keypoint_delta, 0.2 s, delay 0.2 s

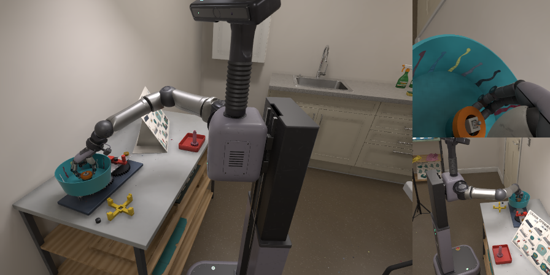R -466 573 734, -1 100 0, -91 -1 -42, 36, tips 13 14 104, 20 63 105, 5 63 105, -8 37 47. Base. Camera 688, 2 47 88, 100 -3 0

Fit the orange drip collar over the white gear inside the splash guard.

R500503500487499494514499506t501510499i499494499m500496499r500500500 B500500500
